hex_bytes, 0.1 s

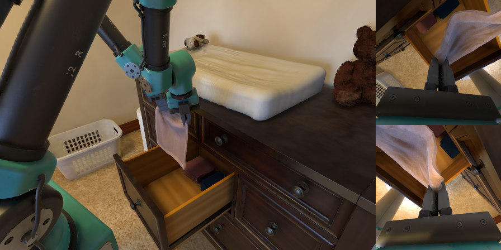R -23 367 646, 8 98 18, 99 -10 9, 5. L -105 368 751, 27 96 1, -13 5 -99, 5. Camera 805, -2 52 85, 100 5 0

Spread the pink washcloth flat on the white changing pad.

8018027EF800800800F3D80F7FB7F0800800800F44
